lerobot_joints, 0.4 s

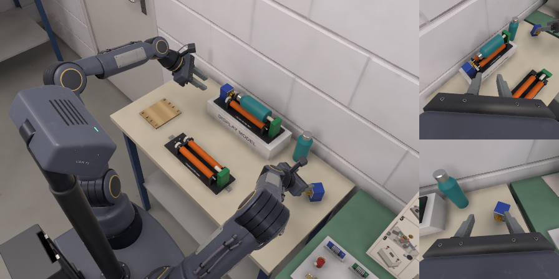R joints -10 40 3 100 71 -29 107, 638 -137 111, 76 -6 -65, -9 -100 -2, 68. L joints 44 15 36 86 6 48 113, 560 313 276, 58 -37 -72, -66 -73 -16, 34. Torso joints 505. Base. Camera -47 -468 1176, 40 49 -78, 78 -63 1
{"right_j1.pos": -9.8, "right_j2.pos": 39.7, "right_j3.pos": 3.5, "right_j4.pos": 100.4, "right_j5.pos": 71.0, "right_j6.pos": -28.9, "right_j7.pos": 106.6, "right_grip.pos": 61, "left_j1.pos": 44.3, "left_j2.pos": 14.6, "left_j3.pos": 36.0, "left_j4.pos": 86.1, "left_j5.pos": 5.6, "left_j6.pos": 47.8, "left_j7.pos": 113.2, "left_grip.pos": 31, "t1.pos": 505.1, "forward.pos": 0.0, "left.pos": 0.0, "turn_left.pos": 0.0}

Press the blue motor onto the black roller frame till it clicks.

{"right_j1.pos": -13.9, "right_j2.pos": 48.9, "right_j3.pos": 1.5, "right_j4.pos": 86.5, "right_j5.pos": 89.3, "right_j6.pos": -46.4, "right_j7.pos": 105.7, "right_grip.pos": 61, "left_j1.pos": 44.4, "left_j2.pos": 14.6, "left_j3.pos": 36.0, "left_j4.pos": 86.1, "left_j5.pos": 5.7, "left_j6.pos": 47.9, "left_j7.pos": 113.1, "left_grip.pos": 31, "t1.pos": 505.0, "forward.pos": 0.0, "left.pos": -0.2, "turn_left.pos": 0.0}
